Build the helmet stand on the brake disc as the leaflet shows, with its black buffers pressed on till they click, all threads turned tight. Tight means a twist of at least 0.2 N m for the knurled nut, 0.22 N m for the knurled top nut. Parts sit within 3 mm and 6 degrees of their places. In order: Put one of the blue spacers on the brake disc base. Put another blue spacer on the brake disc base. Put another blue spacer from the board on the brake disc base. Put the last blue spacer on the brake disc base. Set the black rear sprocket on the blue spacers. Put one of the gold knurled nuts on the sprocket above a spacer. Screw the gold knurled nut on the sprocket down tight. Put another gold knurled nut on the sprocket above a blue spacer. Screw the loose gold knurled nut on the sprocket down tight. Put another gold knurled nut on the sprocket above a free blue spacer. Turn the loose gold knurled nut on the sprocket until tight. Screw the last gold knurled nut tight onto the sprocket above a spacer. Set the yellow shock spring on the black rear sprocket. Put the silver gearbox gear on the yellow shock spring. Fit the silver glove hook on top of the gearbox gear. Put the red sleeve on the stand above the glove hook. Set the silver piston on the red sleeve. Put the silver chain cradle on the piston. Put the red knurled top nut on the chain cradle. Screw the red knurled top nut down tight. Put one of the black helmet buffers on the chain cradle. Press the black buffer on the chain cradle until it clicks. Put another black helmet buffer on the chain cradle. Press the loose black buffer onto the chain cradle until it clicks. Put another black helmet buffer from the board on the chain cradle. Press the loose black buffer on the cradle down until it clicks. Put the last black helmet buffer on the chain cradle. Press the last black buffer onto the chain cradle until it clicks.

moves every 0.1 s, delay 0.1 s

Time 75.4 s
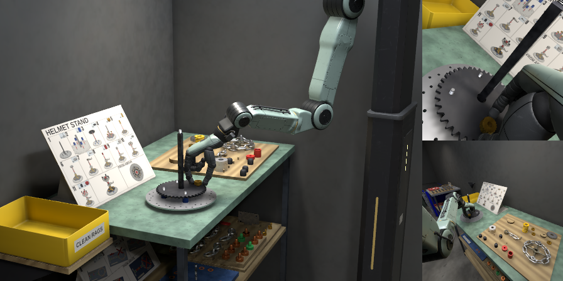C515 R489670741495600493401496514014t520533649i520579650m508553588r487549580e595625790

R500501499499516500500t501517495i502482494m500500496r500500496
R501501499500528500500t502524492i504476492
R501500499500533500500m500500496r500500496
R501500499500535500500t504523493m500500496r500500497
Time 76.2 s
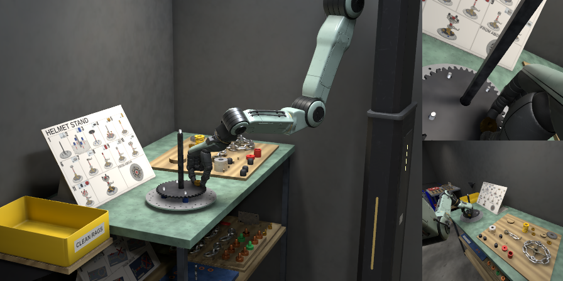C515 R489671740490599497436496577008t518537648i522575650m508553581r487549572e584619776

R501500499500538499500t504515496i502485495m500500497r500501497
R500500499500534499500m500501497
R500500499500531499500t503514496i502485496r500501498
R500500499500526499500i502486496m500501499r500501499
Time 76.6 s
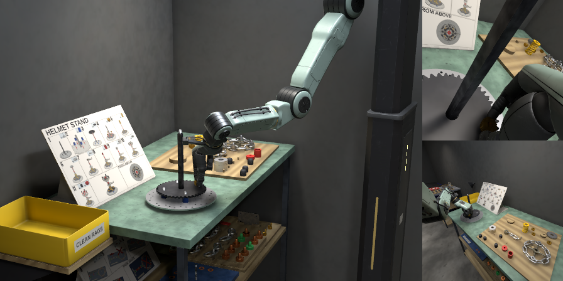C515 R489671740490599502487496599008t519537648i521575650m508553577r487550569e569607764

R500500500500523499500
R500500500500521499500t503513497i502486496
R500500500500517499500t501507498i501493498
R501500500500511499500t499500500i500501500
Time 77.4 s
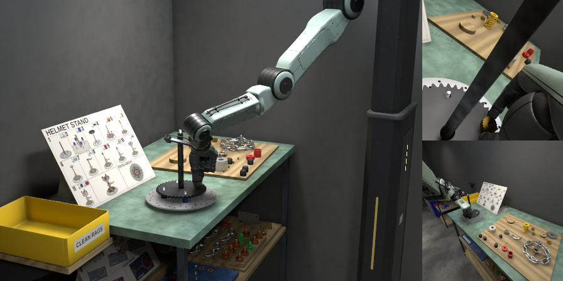C515 R489671740493600506526496597012t519535648i521577650m508554576r487551568e555592756

R500500501501476500500
R500500501500472500500
R500500501500469501500
R500500501500466501500
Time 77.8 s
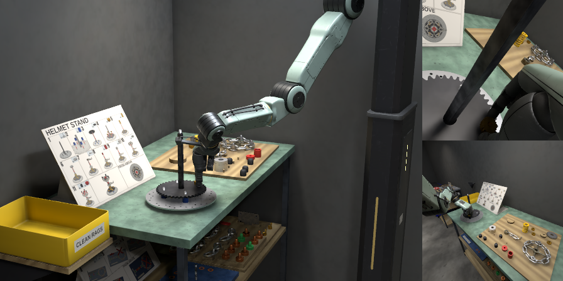C515 R489671740492600503490496599013t520534648i521578650m508554576r487551568e567606763

R501500501500463501500
R500500501500462501500
R499500501500461501500
R499500501499461501500
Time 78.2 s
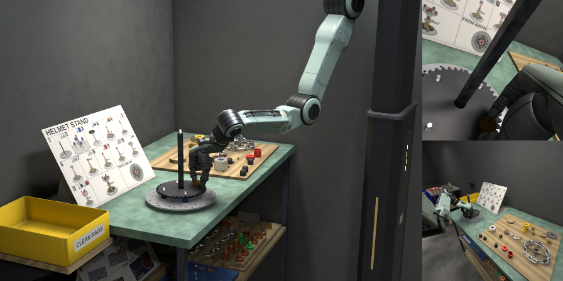C515 R489671740491600498440496580013t520534648i521578650m508554576r487551568e582618775

R500500501499462501500
R500500501499465501500
R499500501499467500500
R499500500499473500500t500502500m500499514r500497512
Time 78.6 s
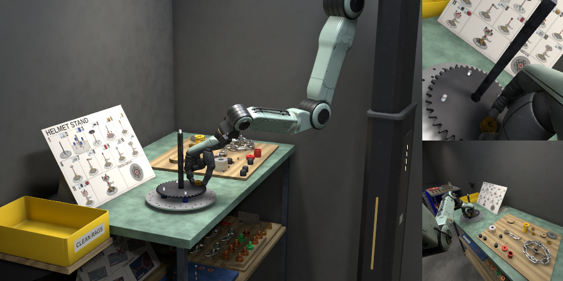C515 R489671741494600494406496535013t520534648i521578650m508554576r487551568e593624787

R499500500499484501500i500497500
R500501500500499501500t501511498i502488497m500499508r500499507
R501501500500517500500t502520494i503480493m500500497r500501498
R501500499500528500500t502523492i504477491m500500496r500500496
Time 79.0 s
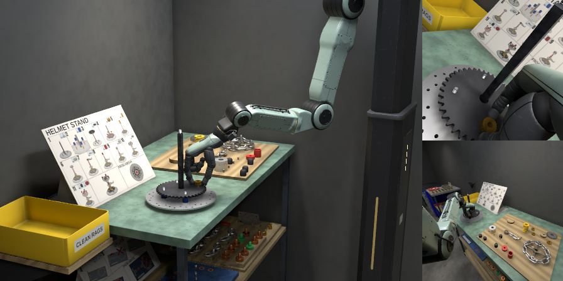C515 R489671741495600492401496511010t520535648i521577650m508552588r487548578e595626791

R500500499500533500500i503479492m500500496r500500497
R501500499500535500500t504523493i504477492m500500496r500500497
R501500499500537500500r500500497
R501500499500539499500t506523493m500500496r500501497
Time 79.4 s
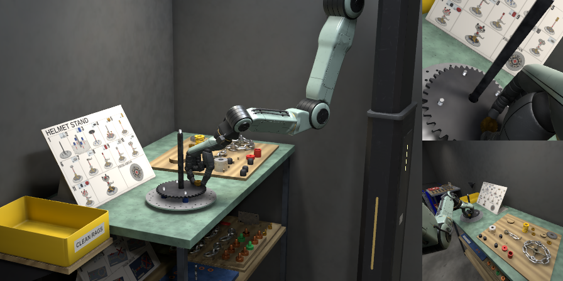C515 R489671740492599494417496555008t517537648i522575649m508552583r487549574e589623783

R501500499501540499500t506521493i501479492m500500496r500501497
R500500499501540499500t506519494i501480493r500501497
R500500499501537499500t506518495i501482494m500501497r500501497
R500499500500534499500t505517495i503483495
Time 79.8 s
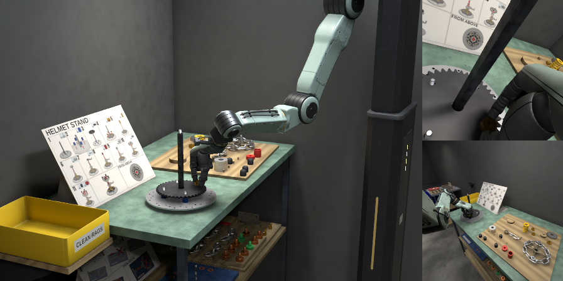C515 R489671740490599500462496592008t518537648i521575649m508552578r487550570e576613769

R500499500500531499500m500501499r500502498
R500500500500526499500t504517495i502484495
R500500500500522500500t504516495i502485495
R500500500500521500500t504515496
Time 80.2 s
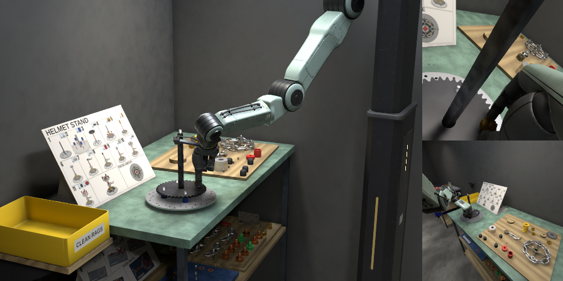C515 R489671740491600505508496600009t519537648i521575650m508554576r487552567e562600760

R500500500500516499500i502486496
R500499500500508499500t503516495i502485495
hold
hold
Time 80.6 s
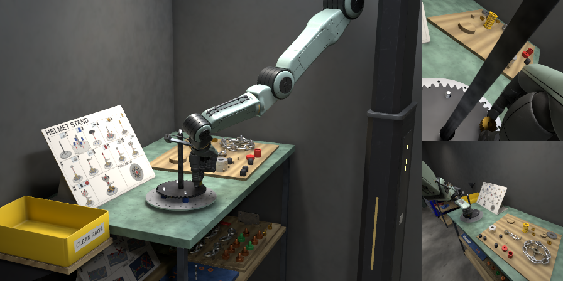C515 R489671740493599507530496595009t520536648i521575650m508554576r487552567e554590755

hold
R500500501t504519495i503483495
R500500501500501500500t502510498i501491498
R500500501500503500500t500501500i500501500
R500500501500499500500t500499500
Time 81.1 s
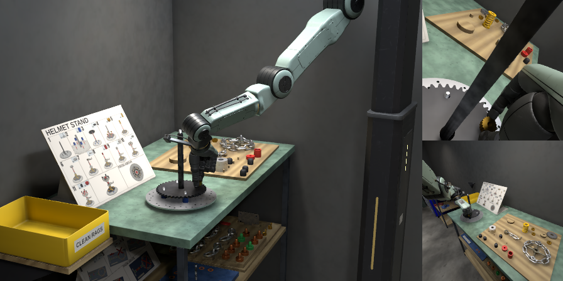C515 R489671740493600507531496595010t520536648i521575650m508554576r487552567e553589755

R500500500500489500500i500501500
R501500500500483500500t501500500i500501500
R501500501500481500500
R500500501500477500500t500500499
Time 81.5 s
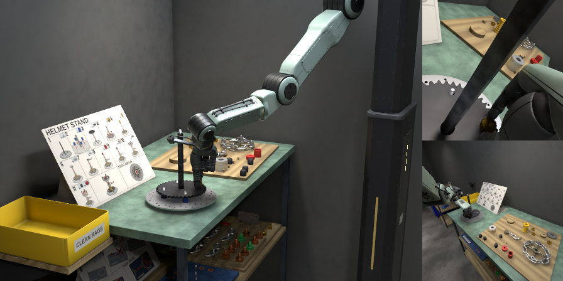C515 R489671740492600505515496599013t520534649i521578650m508554576r487552567e558595757

R500500501500473501500
R501500501500470501500
R500500501500467501500
R500500501500464501500
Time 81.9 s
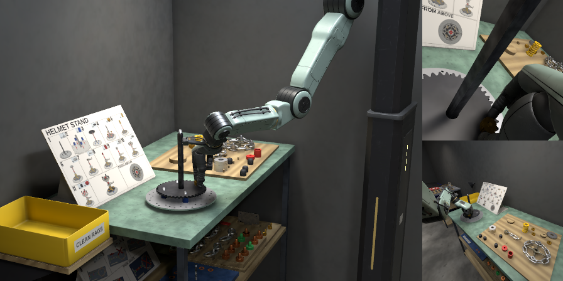C515 R489671740491600501473496596013t520534648i521578650m508554576r487552567e571609765

R500501501500462500500i500499500
R500501501500460500500
R499500501499461501500
R499500501499462501500
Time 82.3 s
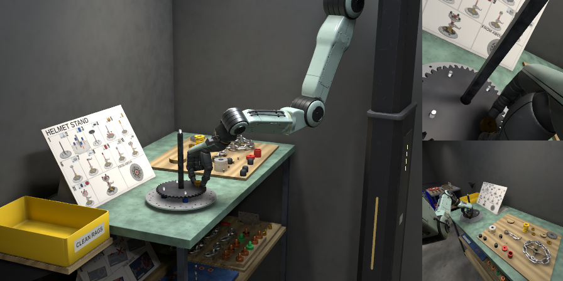C515 R489671741492600497424496565013t520534648i521578650m508554576r487552567e585620778

R499500500499464501500
R499500500499467501500
R499500500499473501500t500500501i500501500m500499514r500496513
R499501500499483500500t500502501
